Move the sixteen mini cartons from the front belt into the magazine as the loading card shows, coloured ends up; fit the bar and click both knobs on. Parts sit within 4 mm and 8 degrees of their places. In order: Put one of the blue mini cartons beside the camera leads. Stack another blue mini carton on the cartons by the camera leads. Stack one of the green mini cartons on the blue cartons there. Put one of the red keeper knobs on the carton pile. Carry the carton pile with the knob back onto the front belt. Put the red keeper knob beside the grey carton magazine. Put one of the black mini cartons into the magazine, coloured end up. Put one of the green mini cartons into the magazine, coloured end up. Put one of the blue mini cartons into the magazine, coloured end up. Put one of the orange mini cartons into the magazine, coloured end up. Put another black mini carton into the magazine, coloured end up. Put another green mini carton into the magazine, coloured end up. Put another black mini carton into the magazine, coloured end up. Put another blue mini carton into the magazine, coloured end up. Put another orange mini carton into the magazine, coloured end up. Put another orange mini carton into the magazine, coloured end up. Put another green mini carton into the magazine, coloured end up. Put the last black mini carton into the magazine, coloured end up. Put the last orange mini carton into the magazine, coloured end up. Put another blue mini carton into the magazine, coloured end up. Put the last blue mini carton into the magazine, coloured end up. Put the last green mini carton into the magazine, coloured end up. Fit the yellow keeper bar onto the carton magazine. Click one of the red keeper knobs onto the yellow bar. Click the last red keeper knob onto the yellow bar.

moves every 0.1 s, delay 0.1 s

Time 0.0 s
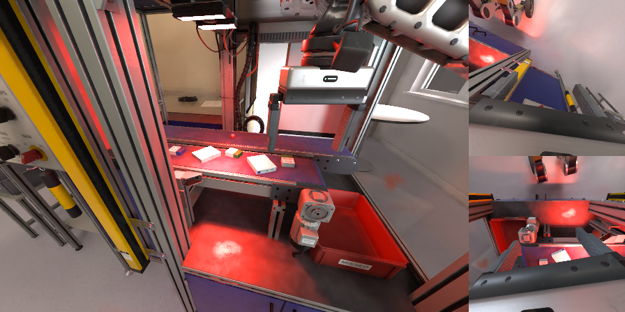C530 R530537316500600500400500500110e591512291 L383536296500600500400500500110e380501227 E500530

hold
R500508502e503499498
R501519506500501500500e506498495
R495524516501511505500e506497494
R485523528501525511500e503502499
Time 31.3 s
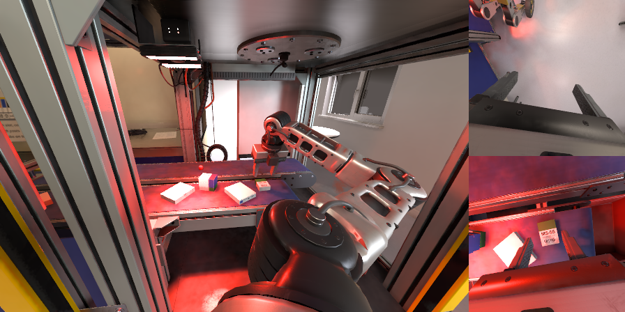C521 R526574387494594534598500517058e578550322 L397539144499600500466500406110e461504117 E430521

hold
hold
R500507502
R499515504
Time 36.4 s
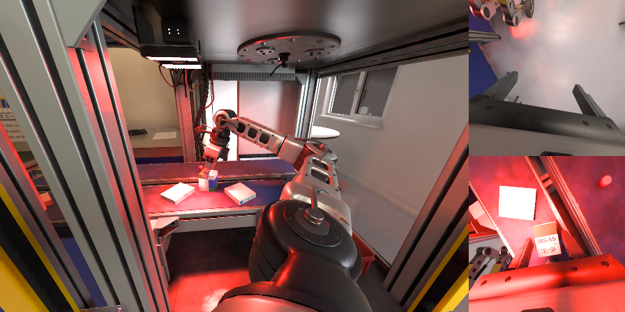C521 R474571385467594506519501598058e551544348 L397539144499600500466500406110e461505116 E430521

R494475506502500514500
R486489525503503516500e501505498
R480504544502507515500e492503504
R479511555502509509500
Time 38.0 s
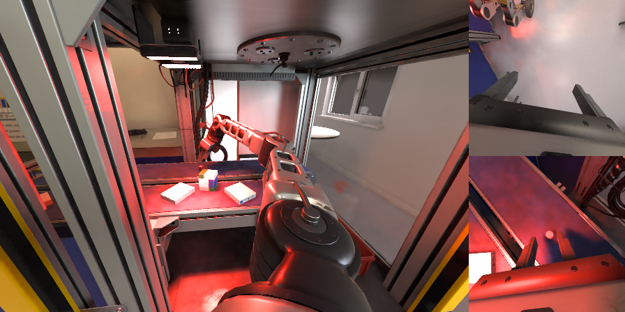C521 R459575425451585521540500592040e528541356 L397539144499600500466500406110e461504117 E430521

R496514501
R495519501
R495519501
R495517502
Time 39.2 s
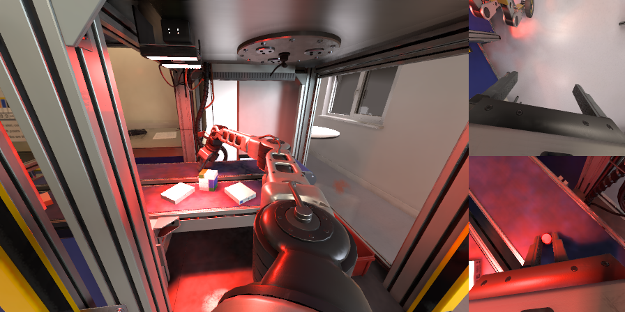C521 R457586426451585521540500592021e526543357 L397539144499600500466500406110e461504117 E430521

hold
R499500500500500500492
hold
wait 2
R501487499
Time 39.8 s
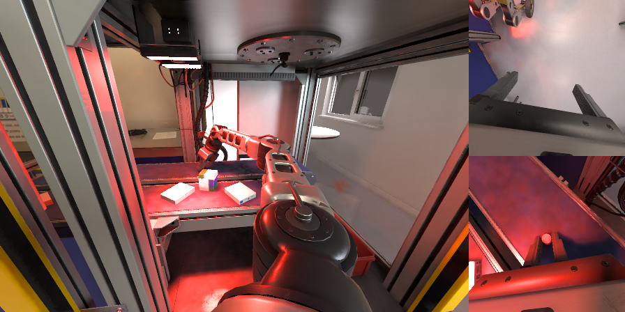C521 R456586426451585521540500592021e526543357 L397539144499600500466500406110e461504117 E430521

R503474496
R511469482
R520471467500499500500
R527472456500498500500
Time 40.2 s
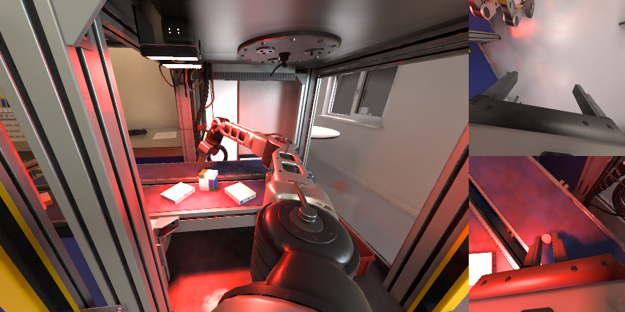C521 R459576421452585522540500592021e530542356 L397539144500600500466500406110e461504117 E430521

R527474452499497500500
R525476449499495500500e538509483 Le499500500
R523477448499493500500
R515481449499488500500
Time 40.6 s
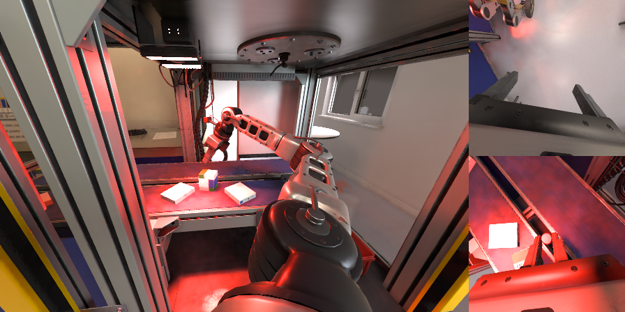C521 R470565401450585519535499594021e549544349 L397539144500600500466500406110e461504117 E430521

R506488453499484499500
R501502470499487500500
R500513488499494500500
R499512498
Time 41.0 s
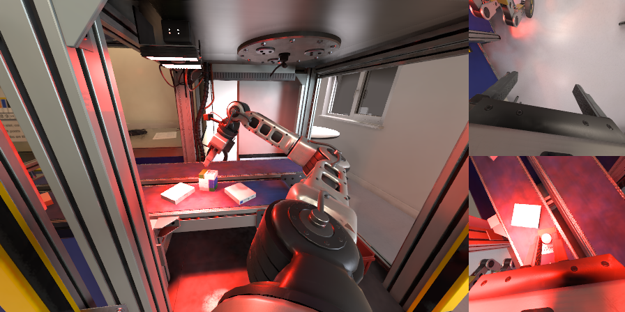C521 R473562385448585510519500598021e557546345 L397539144499600500466500406110e461505117 E430521

R499505500
hold
hold
R497503501
R493506502
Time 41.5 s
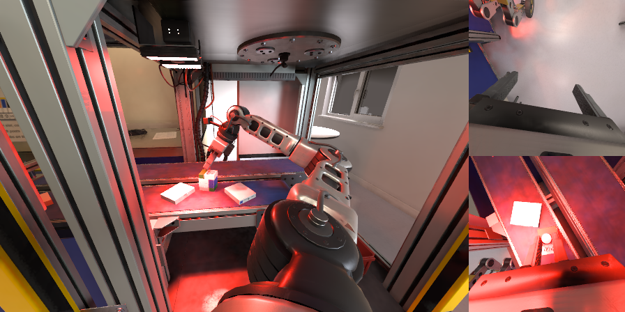C521 R473564385448585510518500598021e558546344 L397539144499600500466500406110e461505117 E430521

R492508502
R495508502
R498505501
hold
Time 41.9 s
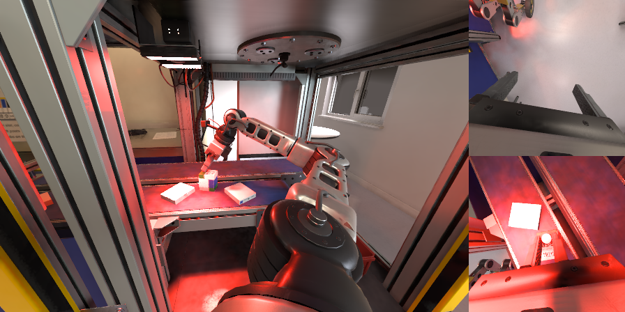C521 R471567386448585510518500598021e557546345 L397539144499600500466500406110e461505116 E430521

hold
hold
R500500500500500500514
hold
hold
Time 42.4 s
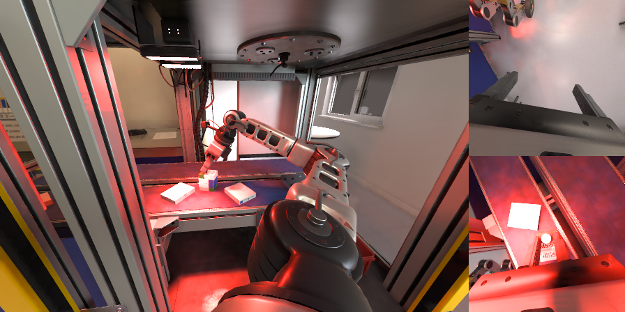C521 R470568386448585510518500598035e557546345 L397539144499600500466500406110e461505117 E430521

hold
R501494500
R503482499
R509473501500502502500e498502501
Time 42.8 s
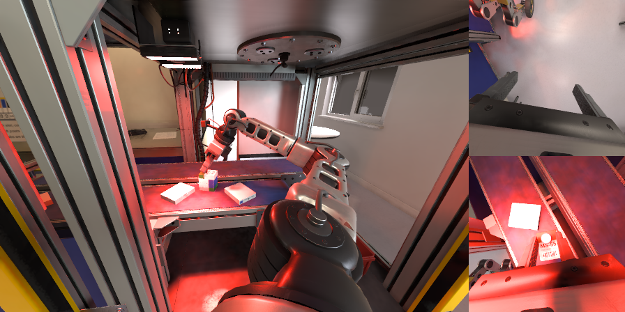C521 R471566386448585510518500598035e557546345 L397539144499600500466500406110e461505116 E430521

R518472506500505505500e505508496
R531481514501511509521e517511487
R542497521503517511500
R548507525504521511500
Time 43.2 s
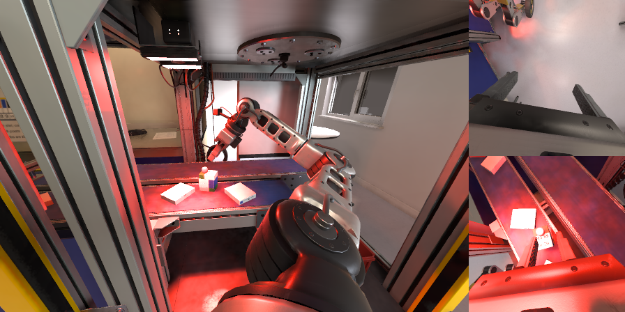C521 R481557390442580517530501596052e559548343 L397539144499600500466500406110e461505116 E430521

R549510524504522508500
R542508519504519505500
R531505514503514503500
R518503508502509501500
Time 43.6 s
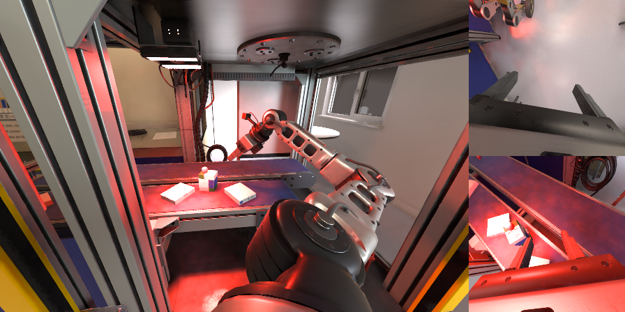C521 R499560399442571539556500583056e572554330 L397539144499600500466500406110e461505116 E430521

R508502504
Re499502501
hold
hold
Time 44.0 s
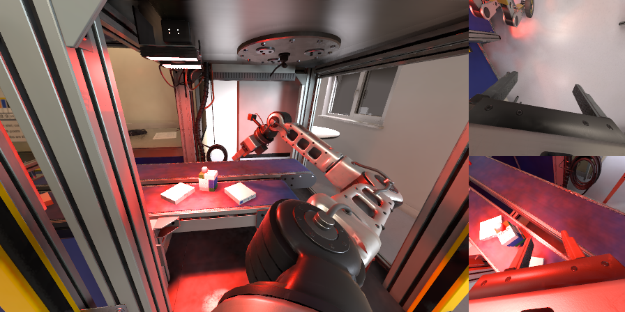C521 R503561400444571543560500580056e574555327 L397539144499600500466500406110e461504116 E430521

B496500503
B487500512
B474499525
R501499499 B461499537
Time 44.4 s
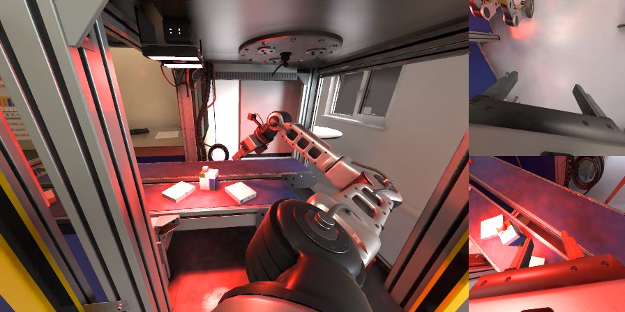C521 R503561400444571543560500580056e574555327 L397539144500600500466500406110e459504117 E430521

L502499499 B451498548
R500499499 L502499498 B443497556
B438497560
R500500500 B436497561
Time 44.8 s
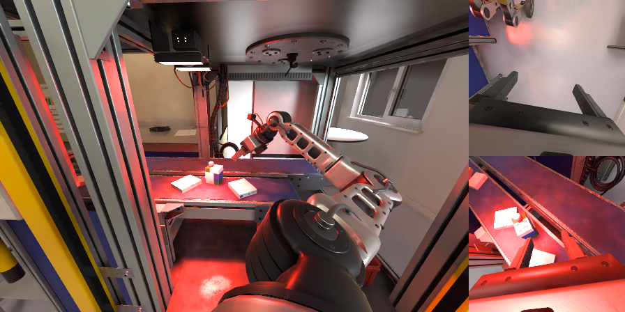C521 R502561400444571543560500580056e573555327 L397539144500600500466500406110e456505119 E430521

B438497560
B444496556
B452497548
B462498538
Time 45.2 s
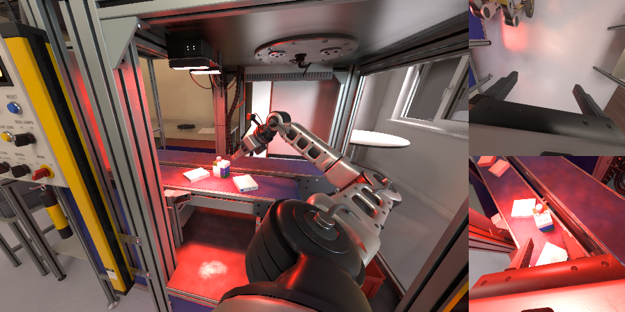C521 R502560400444571543560500580056e573555327 L397539144499600501466500406110e456505118 E430521

L499501501 B473499526
R500500500 L498501501 B487500513
R501501501 L498501502
hold
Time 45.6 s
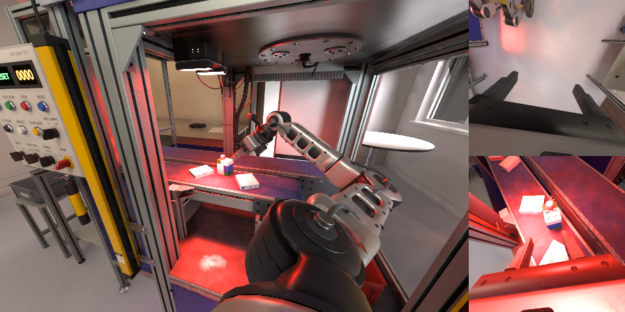C521 R502560400444571543560500580056e573555328 L397539144499600500466500406110e461505116 E430521

hold
L501499500
hold
hold
R502508506502498503500
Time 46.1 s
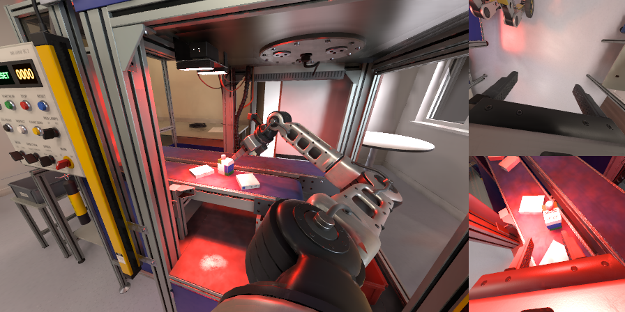C521 R503561400444571543560500580056e574555327 L397539144499600500466500406110e461505116 E430521

R503517512503497506504
R502528518504496507500
R498533520505497506500
R491529518504498504500e493515503
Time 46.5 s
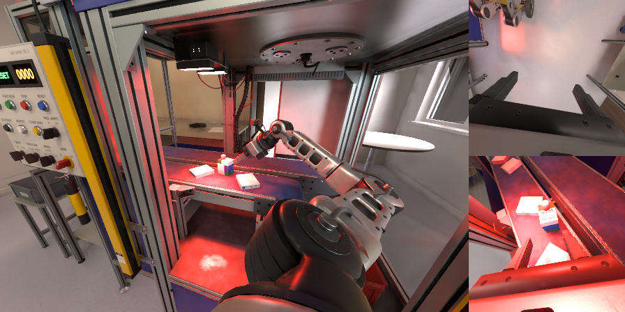C521 R503567405438565543557501582060e574559326 L397539144499600500466500406110e461505117 E430521

R486521514
R488513508
R493507504
hold
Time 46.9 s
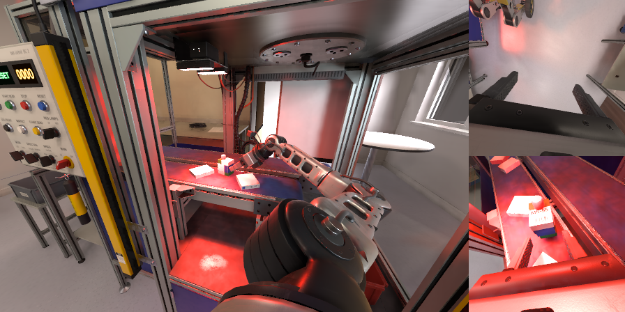C521 R499577411434562544555500583060e571563328 L397539144499600500466500406110e461505116 E430521

hold
R500500500
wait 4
R499500500
hold
hold
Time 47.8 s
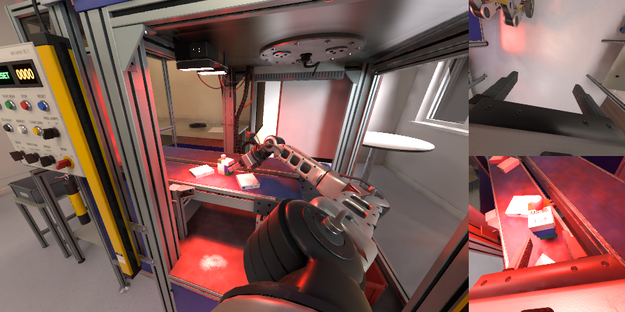C521 R498578411435562544556500583060e571563328 L397539144499600500466500406110e461505116 E430521

hold
R493508504
R487516508
R485518510
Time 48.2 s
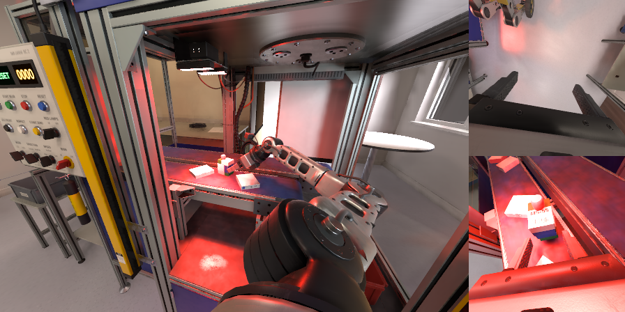C521 R496580413435562544555500583060e571562329 L397539144499600500466500406110e461505117 E430521

R487516509
R492509505
hold
hold
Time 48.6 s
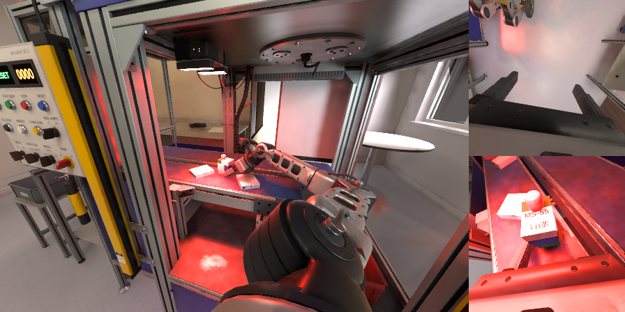C521 R492585415435562544555500583060e568562332 L397539144499600500466500406110e461505116 E430521

R500500500499500500460
R500500500499500500460
R500500500500500500460
R500500500500500500490
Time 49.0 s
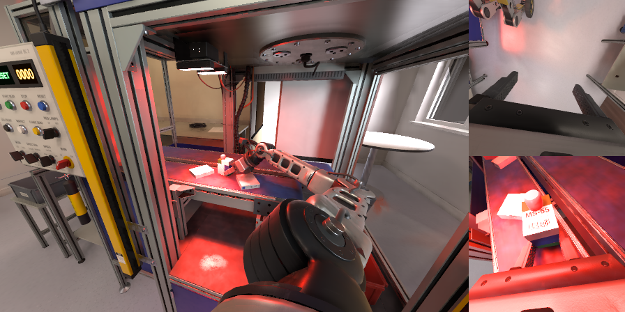C521 R492585415435562544555500583044e568562332 L397539144499600500466500406110e461505116 E430521

R500500500500500500490
R500500500500500500490
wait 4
R500487500
R499473497500499500500e498497503
R491466484500495501500e499498502
R482469470500491501500e502498499
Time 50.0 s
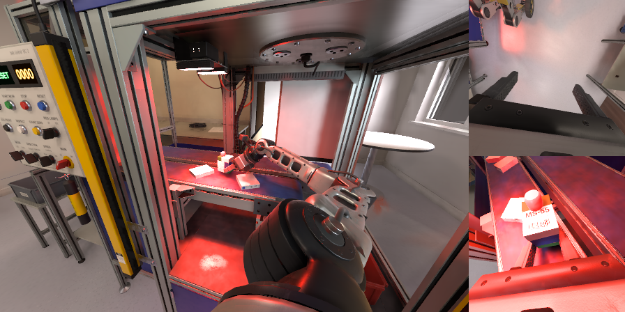C521 R491580415434562543555500584043e567561333 L397539144499600500466500406110e461505116 E430521

R476479457500487500500e503500497
R472488450500484500500e503502496
R471492447500483500500e503502496
R470493446500483500500e500502499
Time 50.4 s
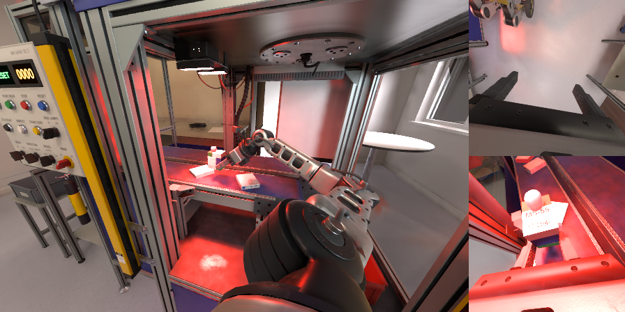C521 R482570399428562531540500592043e569561332 L397539144499600500466500406110e461505117 E430521

R471493446500482501500e498502501
R471493446499482501500e496500504
R471492445499482500500e494498507
R471492445500481500500e493498509
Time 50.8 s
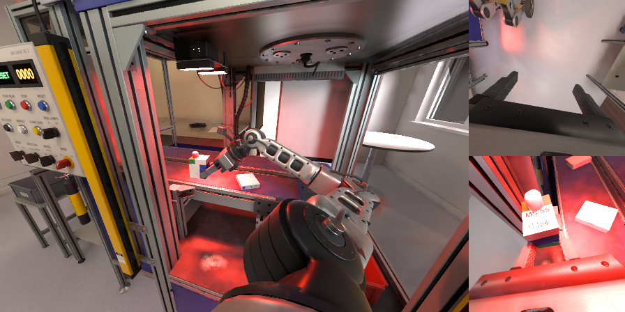C521 R470567376422561512516500599043e568561332 L397539144499600500466500406110e461505117 E430521

R473493445500481500500e491496511
R473493446500481500500e489492514
R473492445500481501500e485491516
R474492445499481501500e481491518
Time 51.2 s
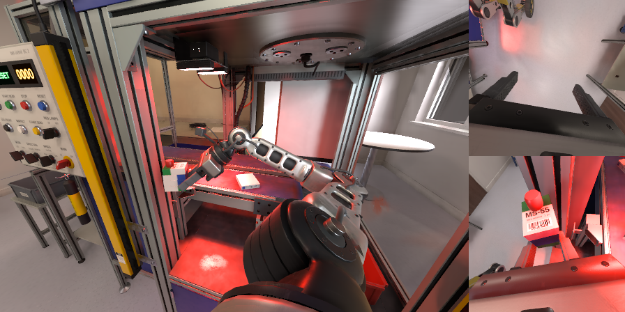C521 R458564352422562491488500599043e564559337 L397539144499600500466500406110e461505116 E430521

R475492445499480500500
R475492445500480500500
R476493445500480500500
R477492445500479501500
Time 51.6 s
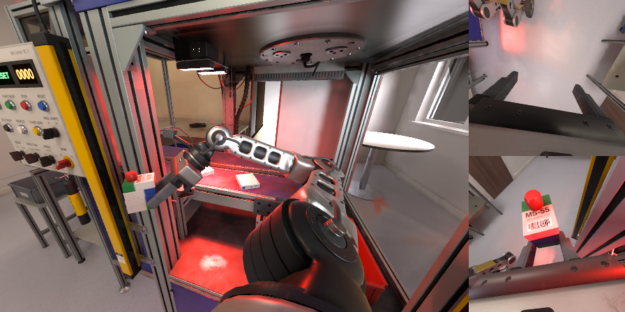C521 R447561329428562469460500592043e554553346 L397539144499600500466500406110e461505116 E430521

R477492446500479501500
R477492446500478500500
R478492445499478500500
R478491445499477501500e444470509
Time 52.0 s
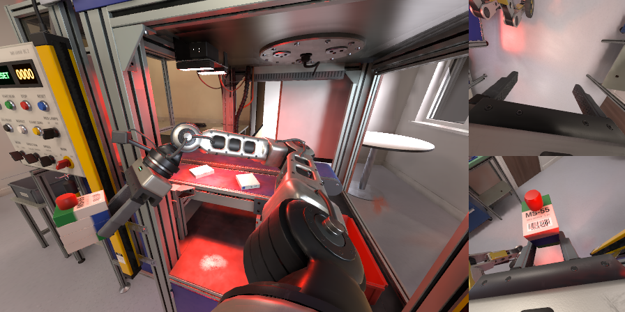C521 R437558305441562448434500575043e537542354 L397539144499600500466500406110e461505116 E430521

R479492445500477501500e441468503
R480491446500476501500
R481492446500475501500
R482492446499474500500
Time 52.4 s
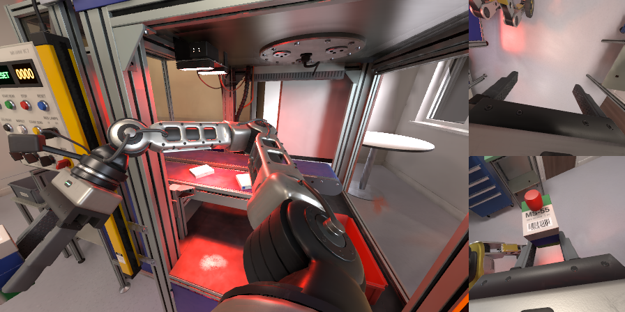C521 R429555282462562431412500548043e511529356 L397539144499600500466500406110e461505117 E430521

R482491446499473500500
R484491446500472501500
R486492446500470501500e432494460
R487492446499469500500
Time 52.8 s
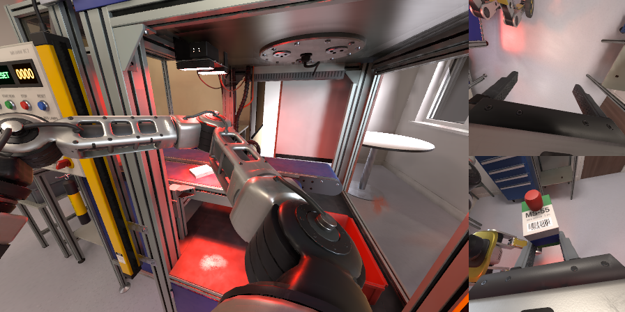C521 R421551258493562422400500509043e481524347 L397539144499600500466500406110e461505117 E430521

R489492450499470500500
R492493455500471500500
R495494463500474501500
R497496470500479500500
